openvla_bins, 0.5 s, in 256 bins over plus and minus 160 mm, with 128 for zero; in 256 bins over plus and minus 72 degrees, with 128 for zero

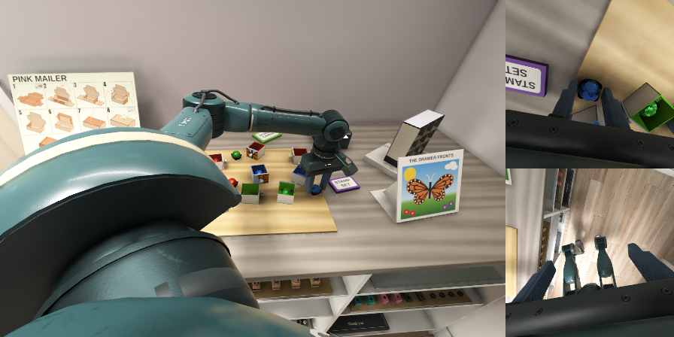R 370 96 124, 0 76 65, 55 54 -64, 110. L 191 56 660, 0 76 65, -96 18 -21, 37. Base. Head 57 40. Camera 504, 0 -76 -65

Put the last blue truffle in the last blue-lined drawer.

128 128 128 128 128 128 255 128 128 128 128 128 128 71 128 128 128 128 128
